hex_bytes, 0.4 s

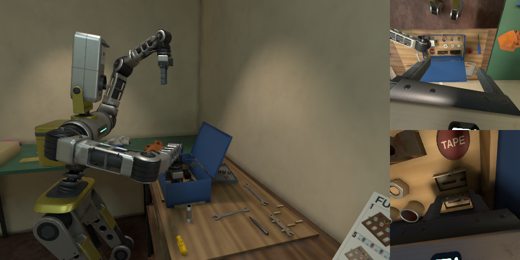R -81 506 942, 0 100 0, 30 0 -95, 63. L -153 13 1134, 0 100 0, -6 0 100, 110. Base. Camera 549, 0 22 98, 100 -2 0

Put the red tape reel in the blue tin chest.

7FF7FF7F08008008004A47FD80680C800800800550800800800
